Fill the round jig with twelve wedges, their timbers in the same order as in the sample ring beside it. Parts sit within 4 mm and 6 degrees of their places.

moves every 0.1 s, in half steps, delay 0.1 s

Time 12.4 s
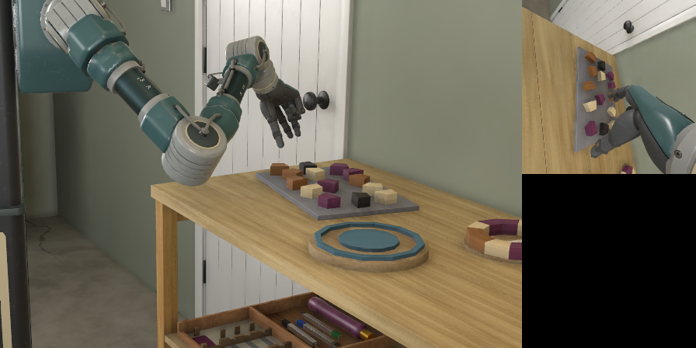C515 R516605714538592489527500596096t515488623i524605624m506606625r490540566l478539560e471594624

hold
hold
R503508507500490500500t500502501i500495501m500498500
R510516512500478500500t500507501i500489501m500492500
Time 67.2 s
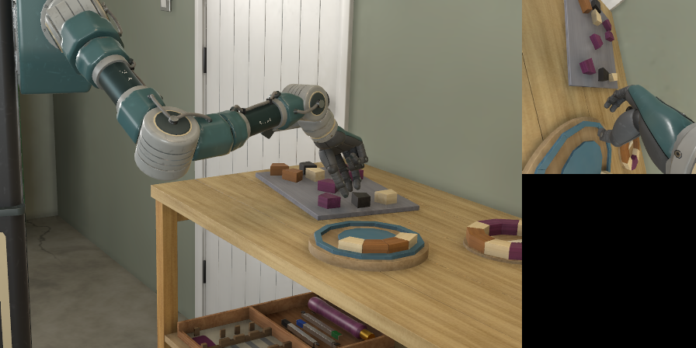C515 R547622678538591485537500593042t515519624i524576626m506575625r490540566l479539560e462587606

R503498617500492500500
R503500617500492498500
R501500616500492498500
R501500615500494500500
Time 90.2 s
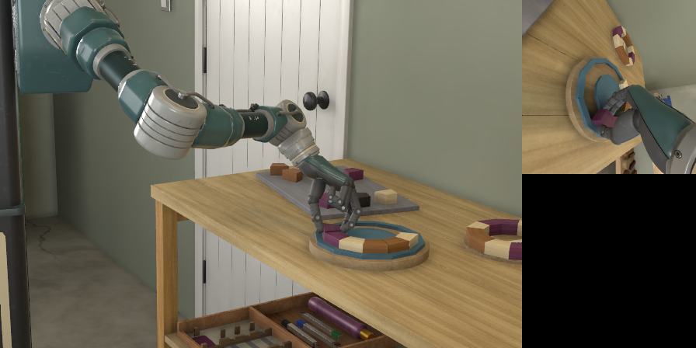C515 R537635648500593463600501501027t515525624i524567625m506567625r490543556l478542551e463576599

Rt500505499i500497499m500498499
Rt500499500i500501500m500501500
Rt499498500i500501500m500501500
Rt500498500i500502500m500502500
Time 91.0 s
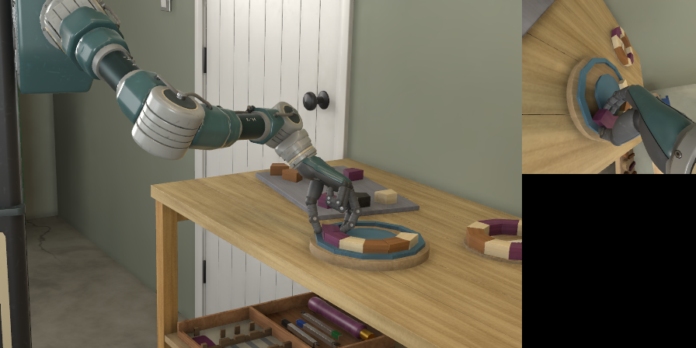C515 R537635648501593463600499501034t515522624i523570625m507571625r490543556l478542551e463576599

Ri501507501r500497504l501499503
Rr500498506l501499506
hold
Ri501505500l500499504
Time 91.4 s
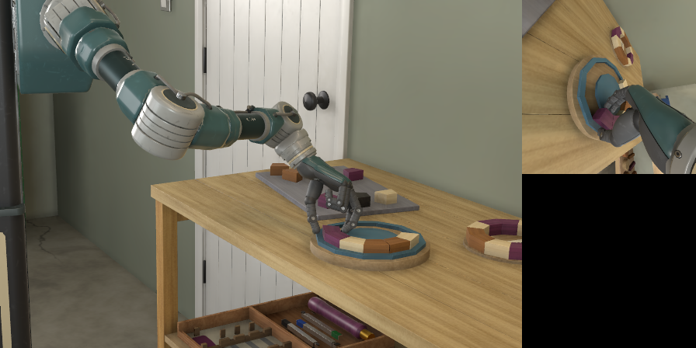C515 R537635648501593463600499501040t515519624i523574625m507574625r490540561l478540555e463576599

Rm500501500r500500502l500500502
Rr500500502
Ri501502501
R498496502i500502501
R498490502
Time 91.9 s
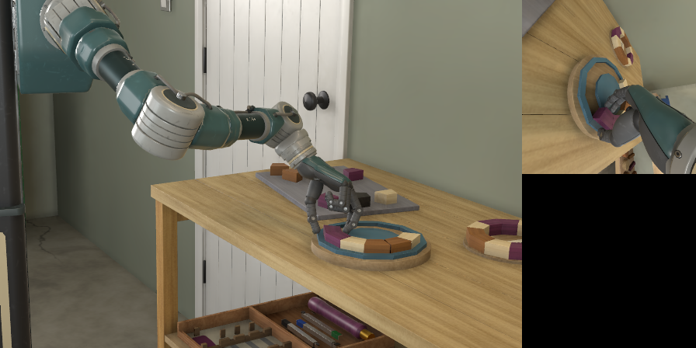C515 R537635648501593463600499501042t515519624i524577625m507575625r490540566l478539559e463576599

R498478502
R498466502i500498500
R497460514503498496500
R498458538508496491500i500497499
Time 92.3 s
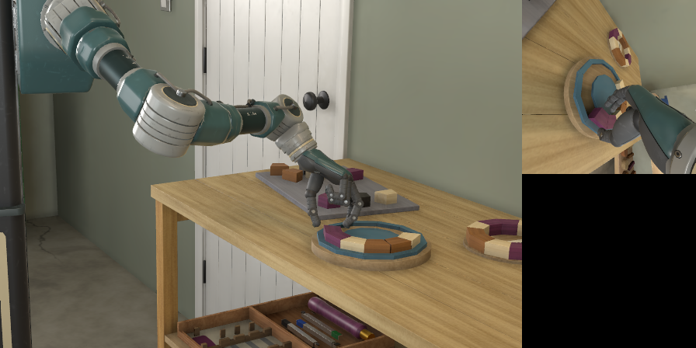C515 R537630648501593463600499501042t515519624i524578626m507575625r490540566l478539559e463574598

R497462567515492489500
R497470593519488486500i500499500
R497480605522486484500e519522528
R498486612521486486500
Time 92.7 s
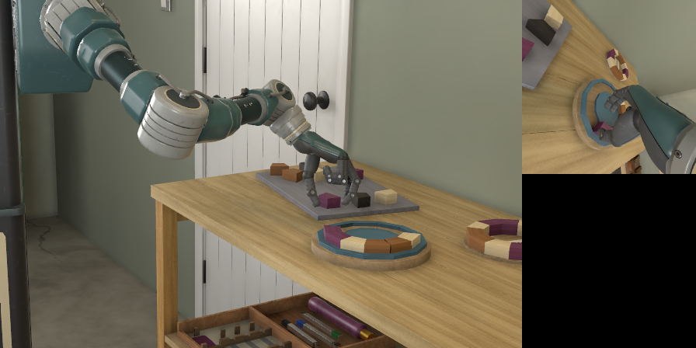C515 R537624663511596473599491507041t515519624i524575625m507575625r490540566l478539559e464576600

R498488612521484486500
R498492610523482488500
R496496609524482491500
R498496610524482495500
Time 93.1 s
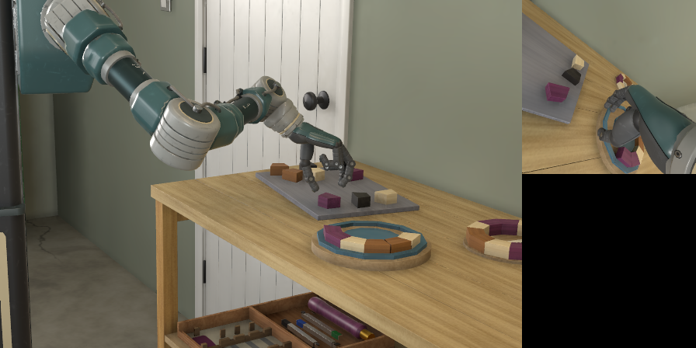C515 R537622686521597490597480516041t515519624i524575626m507575625r490540566l478539559e468582608

R500498610525482499500e521526549
R500498610524482503500e522520551
R500500610523480507500e523518556
R500500612521480508500e524520560
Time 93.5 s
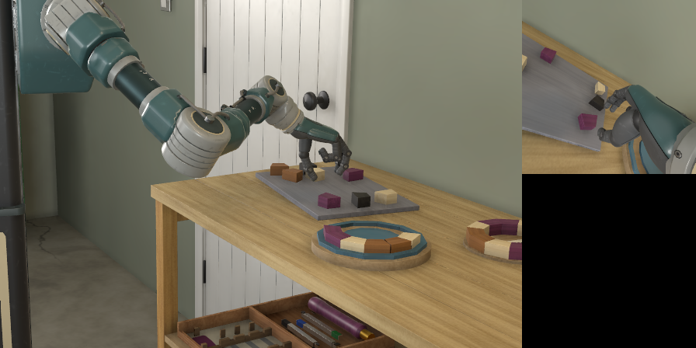C515 R537621708521597509594477525041t515519624i524575626m507575625r490540566l478539559e472588619

R502502611520482512500e525516566
R502504611519482516500e526512573
R502504611517484518500e527506577
R502508611514484519500
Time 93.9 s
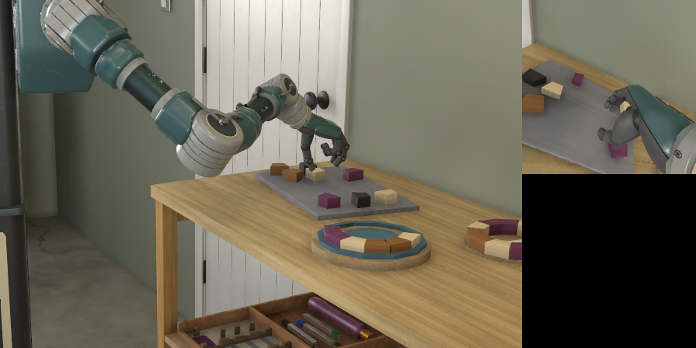C515 R537622731509597524592483534041t515519624i524575626m507575625r490540566l478539559e477591632

R502508609514486521500
R502510602512488521500
R500510588511490518500
R500512571507492516500
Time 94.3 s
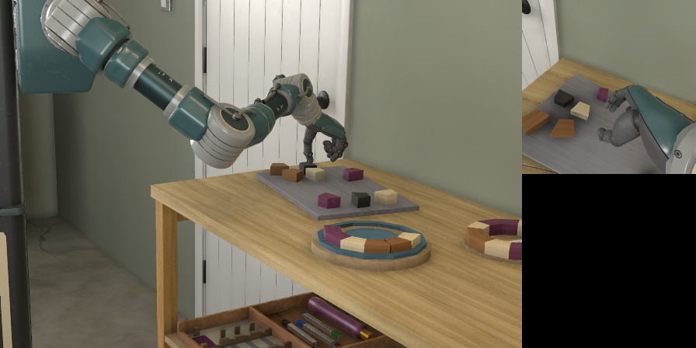C515 R537624753492595532590493542041t515519624i524575626m507575625r490540566l478539559e482592650

R499510553506494511500
R498512538504496509500
R497510524503496505500
R497506514502498502500
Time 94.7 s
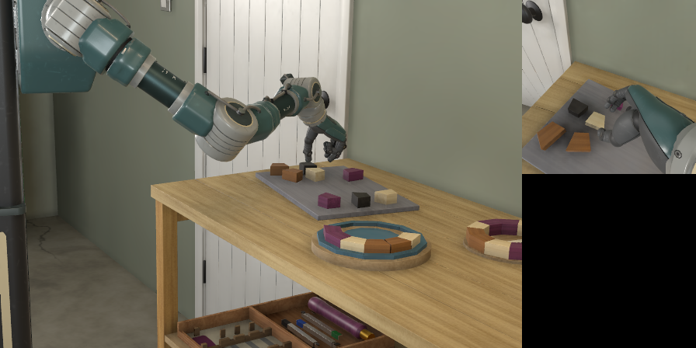C515 R537627763483592535589499546041t515519624i524575626m507575625r490540566l478539559e483591661

R497504505
R497502504
hold
hold
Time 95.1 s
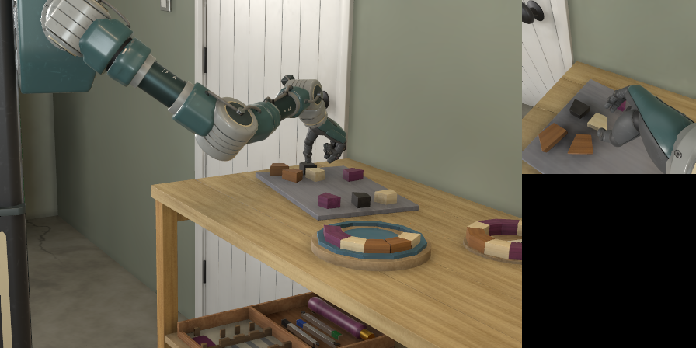C515 R537628764482592535588500547041t515519624i524575626m507575625r490540566l478539559e483591662

hold
R495510505
R494524509t500502500i500498500m500498500
R491532513t500505500i500497500r500500499
R492530511t500502500i500498500r501500500
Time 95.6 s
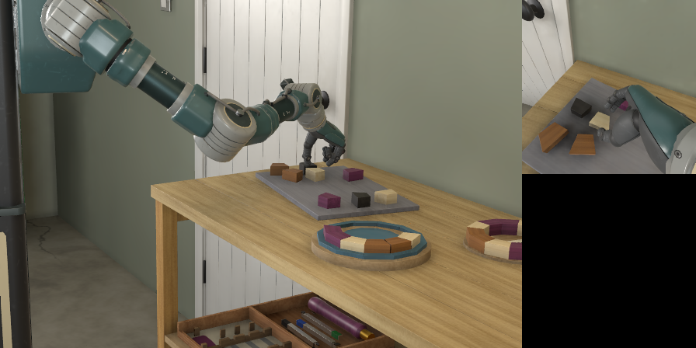C515 R536631765482592535588500547040t515520624i524574626m507574625r490540566l478539559e483592663

R492526509t500505499i500496499m500498499r500500499
R495520505t500499500i500500499m499500500r500500501
R497512504i500501500
R498506502500500500500m500501501
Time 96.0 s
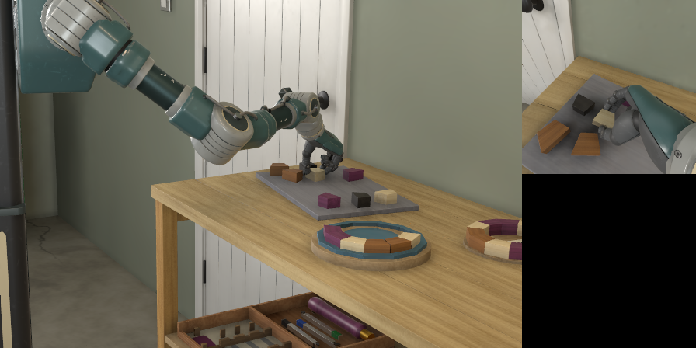C515 R536636767482592535588500547034t515523624i524571625m506573625r490540566l478539559e481594665

hold
Rt500499500
Rt500503500i500497500m500497500
Rt500505500i500495500m500495500
Ri500495500m500495500
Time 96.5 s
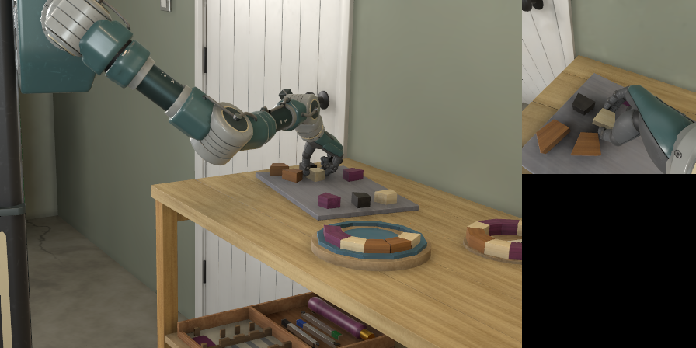C515 R536636767482592535588500547035t515522624i524572625m506572625r490540567l478539559e481594665

Rt500504500i500495500m500495500
Rt500502500i500498500m500499500r500500499
Rt501510498i499495499m500496498r500500498l501500499
Rt501518495i499492498m500493497r500500497l501500497
Rt502520494i499491497m499491496r500500497
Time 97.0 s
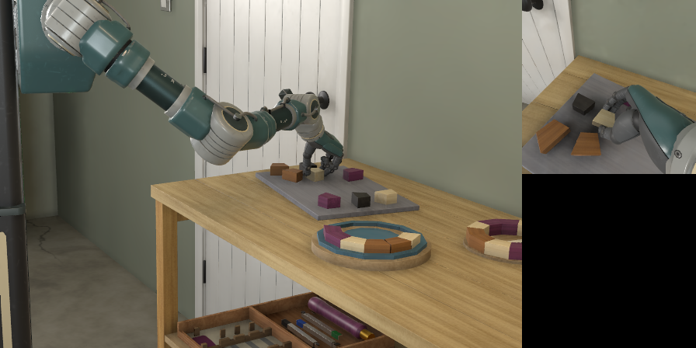C515 R536636767482592535588500547029t515524625i524568626m506569626r490540566l478539559e481594665

Rt502520494i499489497m499490497r500500497
Rr500500497l501500498
Rr500500497l501501498
Rr500500497l500500498
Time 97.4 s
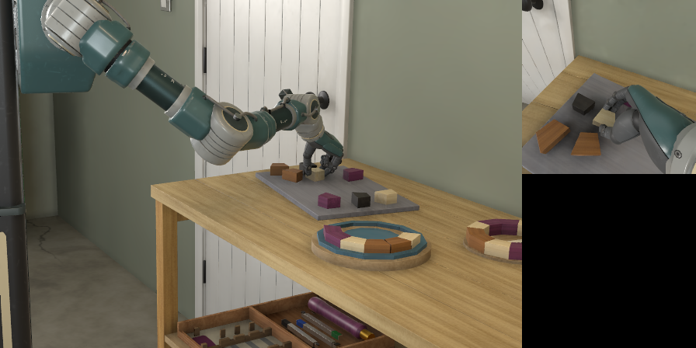C515 R536636767482592535588500547027t515526624i524568625m506568625r490540562l479539556e481594665

Rr500500497l500500498
hold
R498494502r500501497l500501498
R498486502e509490498
R498472502
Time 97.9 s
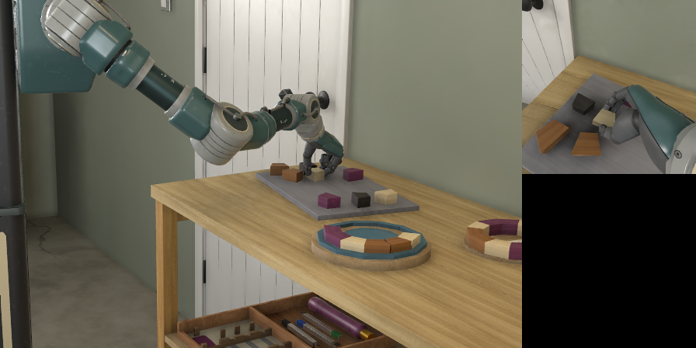C515 R536636767482592535588500547027t515526624i524568625m506568625r490540559l479540553e481594665

R496462501r500501499l500501499
R497458487500504502500
R496462458500512502500
R497472424499522504500r499501499l500501499
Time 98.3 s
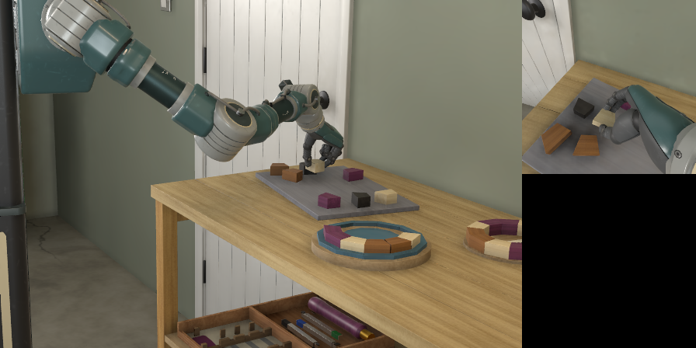C515 R536630766482592535589500546027t515526624i524568625m506568625r490541557l478541552e483592664

R496482399497526504500
R497486387497528504500
R497490385497530504500e480502410
R497494385499530506500e477498412
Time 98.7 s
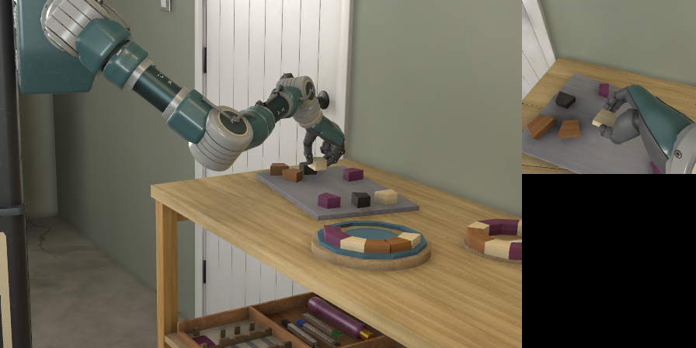C515 R536625748486592537595502530027t515526624i524568625m506568625r490542556l478542551e481594648

R497494387499530506500e473494413
R497496385499530506500e468492416
R497496385499530504500e466488417
R497498385499530504500e463486419
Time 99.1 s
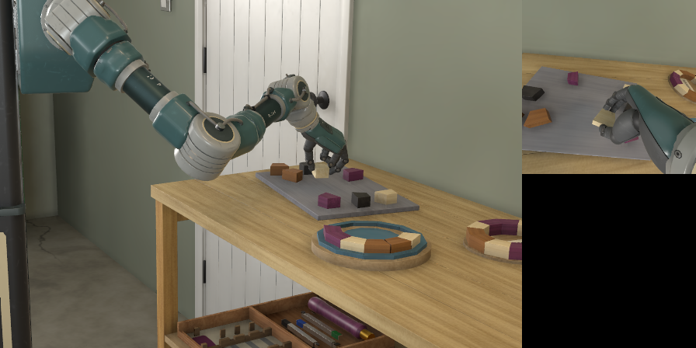C515 R536624724491592539599506509027t515526624i524568625m506568625r490542556l478542551e475593630

R497498385499530504500e463480421
R499498385499530506500
R497500385499530506500
R497500385501530504500
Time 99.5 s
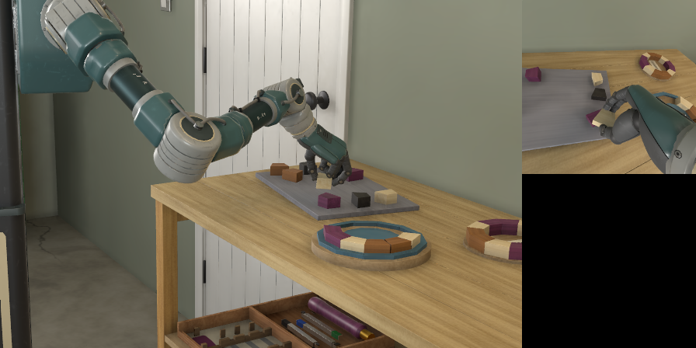C515 R537624701497591540599509488027t515526624i524568625m506568625r490542556l478542551e468589614

R497502385501530504500
R498502387499528504500
R497504395499526504500
R498504410502524502500e467454450
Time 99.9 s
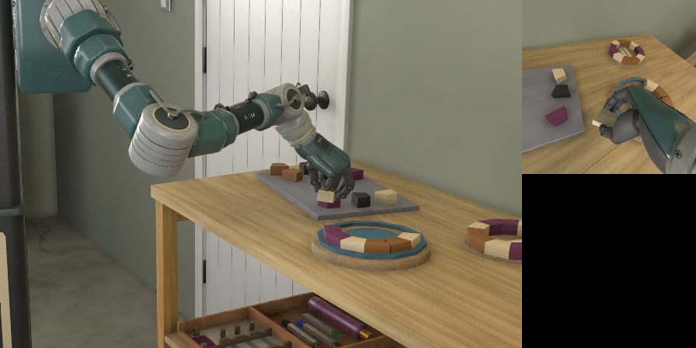C515 R537625677502591541594512468027t515526624i524568625m506568625r490542556l478542551e459582600

R497506426502520502500
R497504444500516502500
R498504461500512502500
R499504475
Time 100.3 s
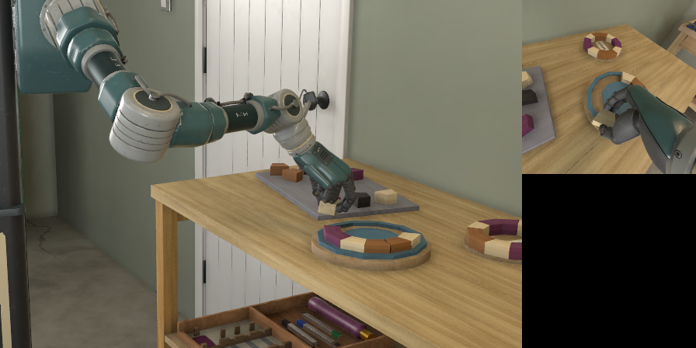C515 R537626661507591541588514455027t515526624i524568625m506568625r490542556l478542551e453575592

R498504487500504500500
R497502493
R496502499
hold
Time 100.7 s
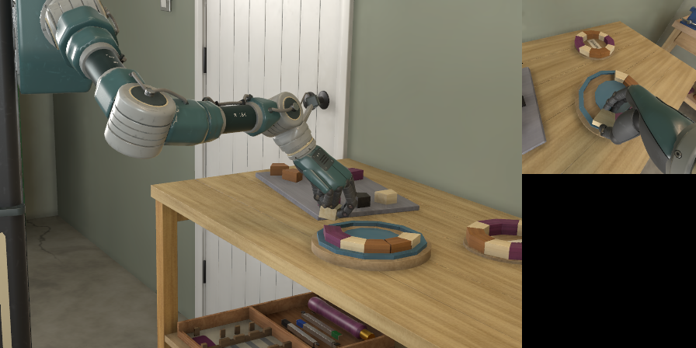C515 R538627657508591541586515452027t515526624i524568625m506568625r490542556l478542551e452573591

hold
hold
hold
R500510502498500498500
R502520502
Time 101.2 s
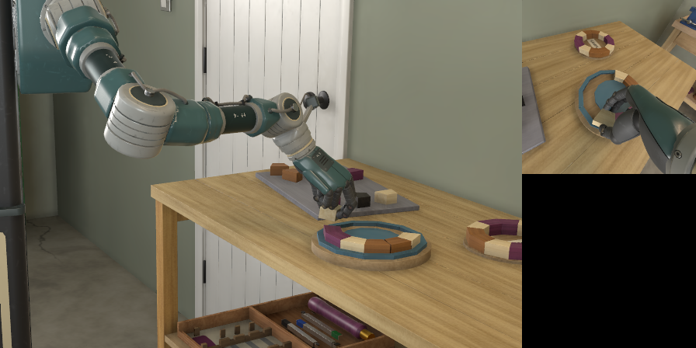C515 R538627657508591541586514452027t515526624i524568625m506568625r490542556l478542551e452573591

R502526500
R505522497500500498500
R505518495
R503512495
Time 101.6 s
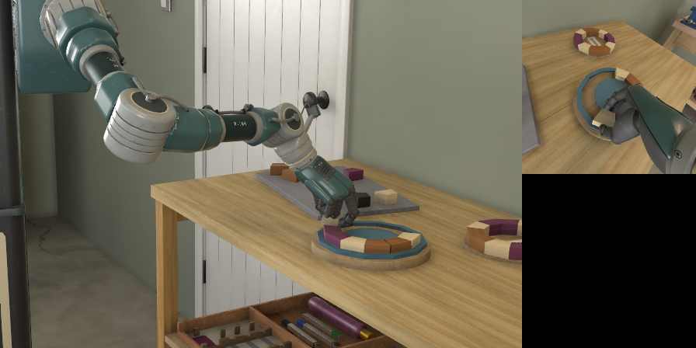C515 R539632657509591541587513452027t515526624i524568625m506568625r490542556l478542551e452576592

R505504495498500498500t501520494r500501500
R505502497497500495500
R500502500494500489500
R495504503491500484500
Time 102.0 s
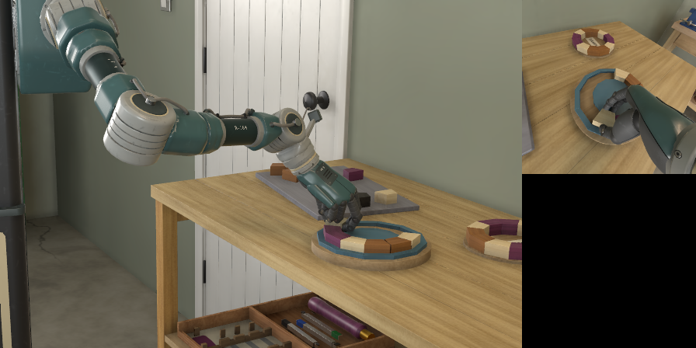C515 R540633656511591540587511452027t515526624i524568625m506568625r490543556l478542551e452577592

R491502504491500484500
R493502505492500488500
R493502505
R495502503498500498500t501515496i499492498m500493497
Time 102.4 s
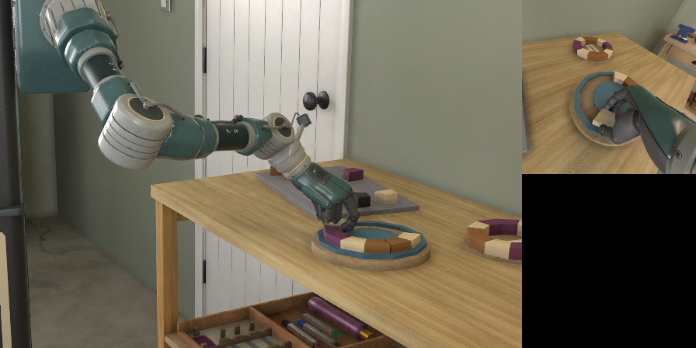C515 R540634656520592535587500451027t515526624i524568625m506568625r490543556l478542551e450578592

Rt500505499i500497499m500497499
Rt500499500i500501500m500501500
Rt500499500m500501500
Rt500499500i500502500m500502500
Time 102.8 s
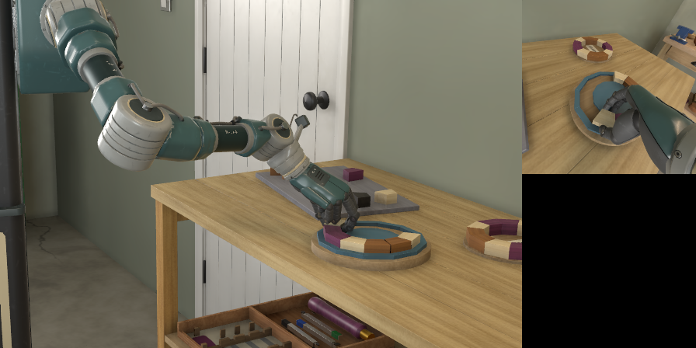C515 R540635656520592535587499451029t515524624i524569625m506569625r490543556l478542551e450579592

Rt500498500i500503500m500503500
R498500502t500495500i500505500m500505500r500499501l500499501
Rm500505500r500497503l501498504
Rr500498506l500498503
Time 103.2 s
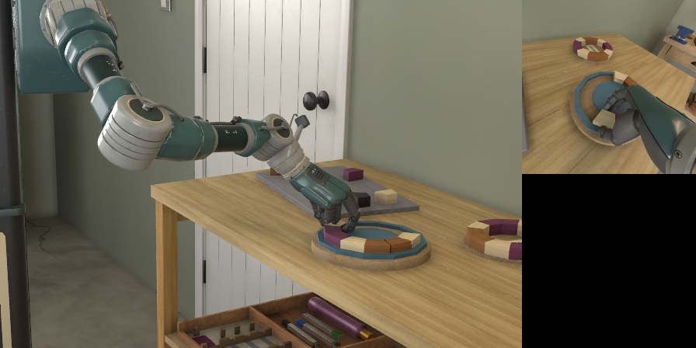C515 R540635656520592535587499451036t514521624i524573625m506572625r490542556l478542551e450579592

Rr500499504l501498505
Rr500500503l500500503
Rr500500502l500500503
Rr500500502l500500502
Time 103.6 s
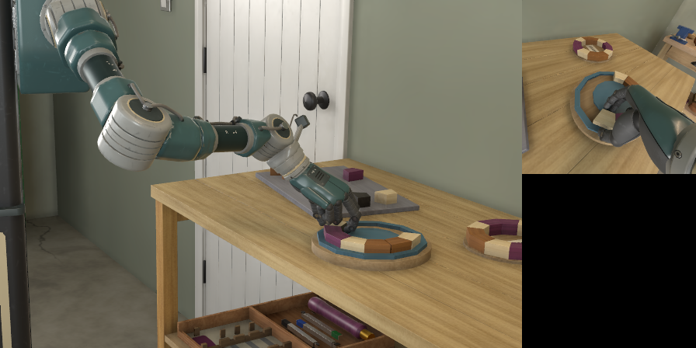C515 R540635656520592535587499451040t514519624i524574625m506575625r490540562l478540557e450579592

Rm500501501r500500502
Rr500500502l501500502
Rr500500502
R498496502m500502500r500500502l501500501
R498488502l500499501
R498478502r500500501
R498466502m500499500
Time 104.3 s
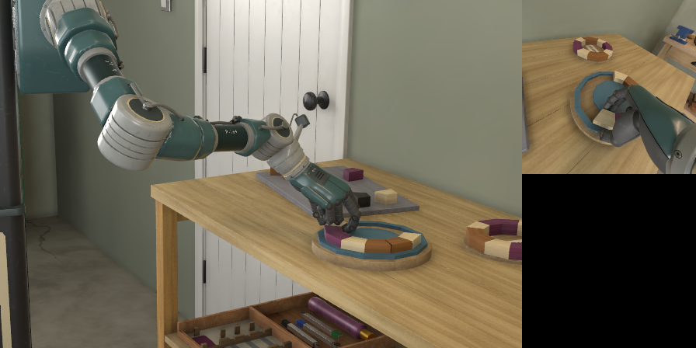C515 R540634656520592535587499451041t514519624i524574625m506576625r490540565l479540559e450578592

R497460516500494500500
R494456540500484500500
R491462572500472500500
R488470600500464500500e530516524
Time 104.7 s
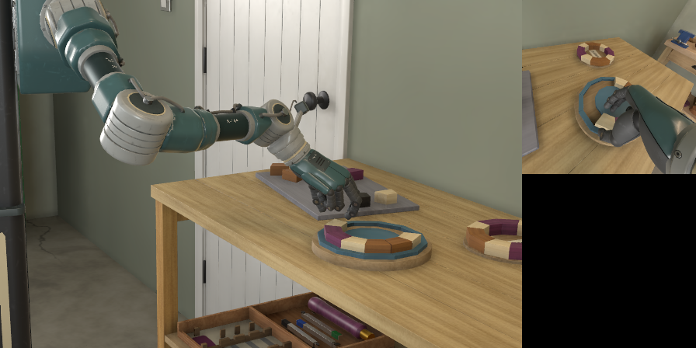C515 R539627659519592536589499455041t514519624i524574625m506575625r490540566l478539560e451576591

R485480615500460500500
R484486619500458500500
R484490619500458500500
R484492619500458500500
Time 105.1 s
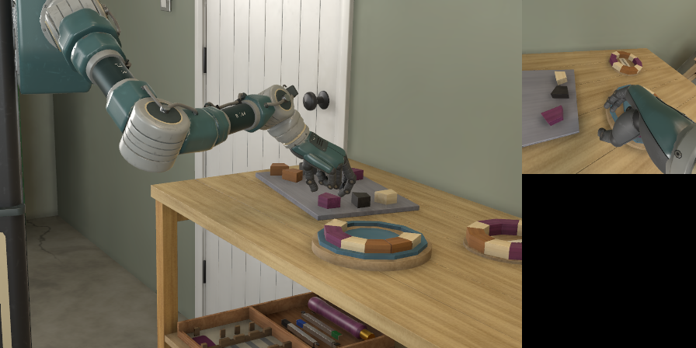C515 R536622680508592539598499480041t514519624i524574625m506575625r490540566l478539560e458581599

R483494621500458500500
R486498620500460500500
R486500620500460500500e547518569
R484500619500460500500e546512573
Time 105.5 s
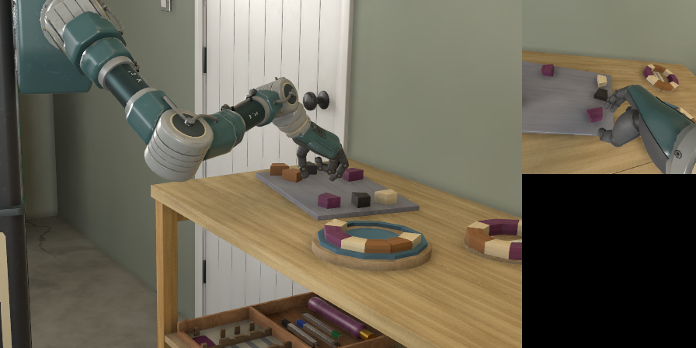C515 R533621704497592539600499509041t514519624i524574625m506575625r490540566l478539560e467588612

R484500619500458500500e546510577
R483504621500458500500e542510582
R484506619500460500500
R483508621500460500500
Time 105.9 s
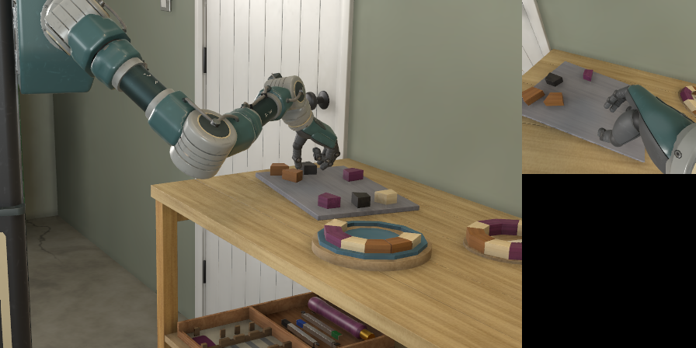C515 R529622728486592536593500537041t514519624i524574625m506575625r490540566l478539560e476591628

R483510615500462500500
R483512605500464498500
R484514587500470498500
R486516569500476498500
